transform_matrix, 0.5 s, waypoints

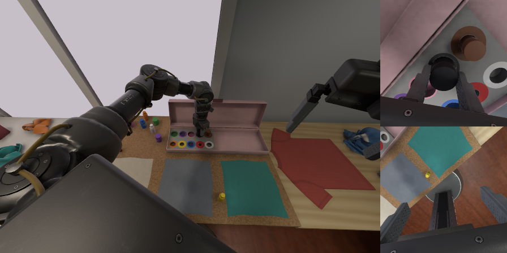R 371 -109 1280, 0 0 -100, 0 -100 0, 110. L 604 249 855, 0 0 -100, -52 -85 0, 39. Base. Head 30 47. Camera 119 40 1463, 59 34 -73, 50 -87 0
right matrix: 1.000 0.000 0.001 0.371 0.000 -1.000 0.002 -0.109 0.001 -0.002 -1.000 1.280; gripper: 0.110
left matrix: 0.854 -0.520 -0.003 0.604 -0.520 -0.854 0.002 0.249 -0.003 0.000 -1.000 0.855; gripper: 0.039
base: 0.000 0.000 0.000
head: 0.525 0.819

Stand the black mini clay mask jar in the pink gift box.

left matrix: 0.854 -0.521 -0.002 0.604 -0.521 -0.854 0.002 0.249 -0.002 -0.001 -1.000 0.843; gripper: 0.032
head: 0.524 0.821
